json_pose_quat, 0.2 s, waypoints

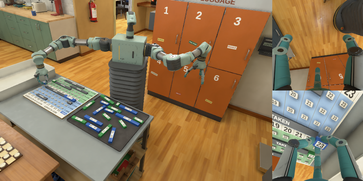R 320 -691 65, 0 1 -100, -40 -92 -1, 20, tips 0 -16 144, 17 9 145, -16 9 146. L 182 580 257, 0 0 -100, 0 -100 0, 142, tips 0 82 147, 71 -41 147, -71 -41 147. Base. Camera 1433 314 904, -82 -13 -56, -20 98 6
{"right": {"position": [0.320, -0.691, 0.065], "rotation": [0.003, -0.979, 0.204, 0.003], "gripper": 0.020, "thumb": [0.000, -0.016, 0.144], "index": [0.017, 0.009, 0.145], "middle": [-0.016, 0.009, 0.146]}, "left": {"position": [0.182, 0.580, 0.257], "rotation": [0.000, 1.000, 0.000, -0.001], "gripper": 0.142, "thumb": [0.000, 0.082, 0.147], "index": [0.071, -0.041, 0.147], "middle": [-0.071, -0.041, 0.147]}, "base": [0.000, 0.000, 0.000]}

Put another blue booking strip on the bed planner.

{"right": {"position": [0.317, -0.704, 0.058], "rotation": [0.002, -0.984, 0.178, 0.001], "gripper": 0.005, "thumb": [0.000, -0.002, 0.137], "index": [-0.012, -0.002, 0.126], "middle": [0.013, -0.002, 0.126]}}
